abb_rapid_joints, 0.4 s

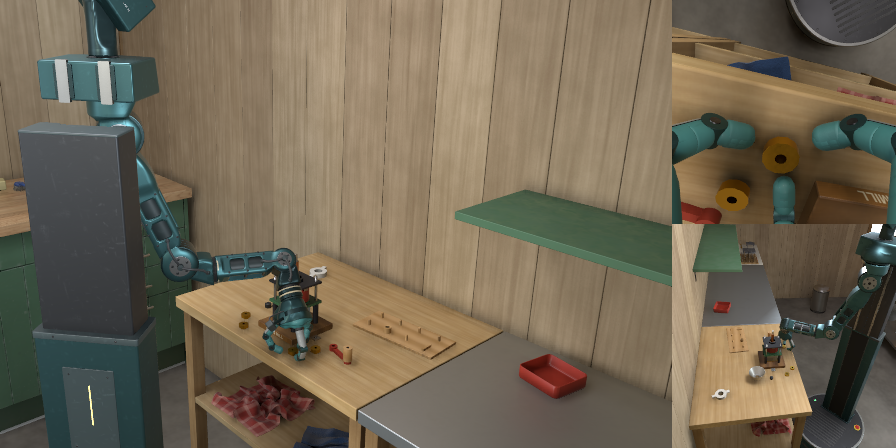R joints 66 14 77 -39 -84 -98, 173 -385 851, 0 0 -100, 84 55 0, 49, tips 0 -33 138, 28 16 137, -28 16 138. Torso joints 803. Base. Camera -1406 -672 1766, 94 11 -33, 12 -99 2
MoveAbsJ [66.3,13.9,76.6,-39.4,-84.3,-97.9], vmax, fine, tool0;
g_MoveTo 49.5;
Set_thumb [0.0,-33.5,138.4];
Set_index [28.4,16.4,137.3];
Set_middle [-28.4,16.4,137.7];
Set_torso [803.1];
Set_base [0.0,0.0,0.0];

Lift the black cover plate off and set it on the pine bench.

MoveAbsJ [66.3,13.6,80.5,-39.2,-87.1,-100.1], vmax, fine, tool0;
g_MoveTo 50.7;
Set_thumb [0.0,-33.3,138.3];
Set_index [29.4,16.6,137.5];
Set_middle [-29.6,17.2,138.1];
Set_base [0.1,0.0,0.0];
